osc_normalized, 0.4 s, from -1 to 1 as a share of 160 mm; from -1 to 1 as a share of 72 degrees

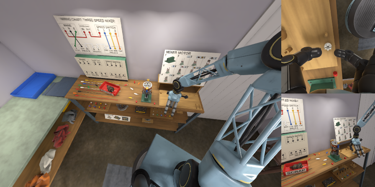R 540 237 35, -1 0 -100, -98 -20 1, 31, tips 0 -28 158, 30 125 157, 0 26 160, -30 125 157. Camera 14 242 806, 50 31 -81, 53 -85 0

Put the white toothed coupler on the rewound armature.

[-0.002, 0.001, -0.156, 0.000, 0.000, 0.000, 0.60, 0.000, 0.000, 0.000, 0.000, 0.000, 0.000, 0.000, 0.000, 0.000, 0.000, 0.000, 0.000]
